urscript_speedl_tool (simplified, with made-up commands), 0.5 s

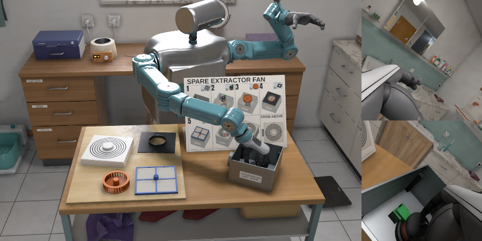R 290 900 1167, -1 100 2, 97 1 -25, 29, tips 14 15 124, 14 73 125, 6 45 63. L 541 507 1617, 4 10 -99, -100 5 -4, 96, tips 15 12 123, 21 -106 124, 4 -106 125. Base. Camera 1818, 0 52 86, 100 -1 0

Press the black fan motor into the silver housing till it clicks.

right: speedl(in_tool([-0.001, 0.007, -0.025, -0.03, -0.01, 0.00]), a=5)
right: rq_move(217)
right: set_thumb([0.002, 0.001, 0.001])
right: set_index([0.000, 0.000, 0.000])
right: set_middle([0.000, 0.000, 0.000])
left: speedl(in_tool([0.000, 0.000, 0.000, 0.00, 0.00, 0.00]), a=5)
left: rq_move(0)
left: set_thumb([0.000, 0.000, 0.000])
left: set_index([0.000, 0.000, 0.000])
left: set_middle([0.000, 0.000, 0.000])
set_base([0.000, 0.000, 0.000])
